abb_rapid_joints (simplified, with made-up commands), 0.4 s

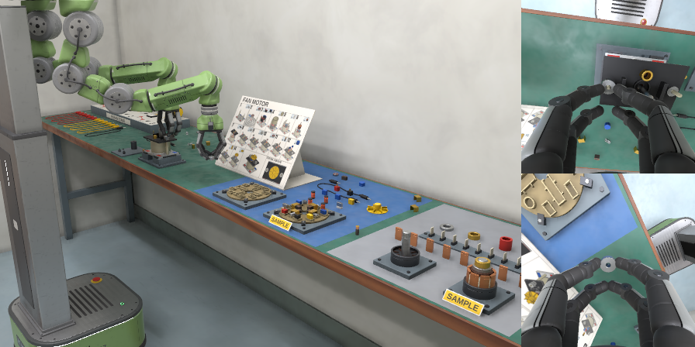R joints 34 -21 72 53 132 132 -52, 409 -423 110, -1 0 -100, -86 51 1, 17, tips 18 -16 147, 18 16 146, -18 6 143, -18 -6 143. L joints -39 -8 84 19 40 -118 -6, 435 -93 130, 0 -1 -100, -9 100 -1, 11, tips 19 14 147, 18 -13 145, -18 -14 147, -18 14 147. Torso joints 750. Base. Camera -642 -2010 641, 60 74 -30, 78 -63 -2
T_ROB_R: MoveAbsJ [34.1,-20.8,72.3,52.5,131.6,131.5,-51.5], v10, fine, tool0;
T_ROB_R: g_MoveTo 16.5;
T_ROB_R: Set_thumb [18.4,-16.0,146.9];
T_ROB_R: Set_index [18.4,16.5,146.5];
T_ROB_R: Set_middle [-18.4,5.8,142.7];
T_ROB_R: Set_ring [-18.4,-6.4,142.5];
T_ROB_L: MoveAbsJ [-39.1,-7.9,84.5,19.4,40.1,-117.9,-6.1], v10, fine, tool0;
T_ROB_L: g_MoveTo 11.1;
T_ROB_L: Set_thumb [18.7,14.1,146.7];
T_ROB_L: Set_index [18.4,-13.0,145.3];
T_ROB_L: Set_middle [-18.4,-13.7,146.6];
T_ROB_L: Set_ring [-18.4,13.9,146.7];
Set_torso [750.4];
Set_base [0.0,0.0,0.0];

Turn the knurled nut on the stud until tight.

T_ROB_R: MoveAbsJ [34.1,-20.8,72.4,52.5,131.5,131.7,-51.6], v10, fine, tool0;
T_ROB_R: g_MoveTo 1.8;
T_ROB_R: Set_thumb [19.0,-4.2,142.0];
T_ROB_R: Set_index [16.4,-1.5,139.5];
T_ROB_R: Set_middle [-18.4,-0.2,140.2];
T_ROB_R: Set_ring [-18.4,-0.9,140.0];
T_ROB_L: MoveAbsJ [-41.2,-5.5,77.1,26.6,42.4,-122.2,-57.7], v80, fine, tool0;
T_ROB_L: g_MoveTo 13.9;
T_ROB_L: Set_thumb [17.7,14.1,146.7];
T_ROB_L: Set_index [18.4,-16.0,147.5];
T_ROB_L: Set_middle [-18.4,-14.0,146.7];
T_ROB_L: Set_ring [-18.4,14.5,146.6];
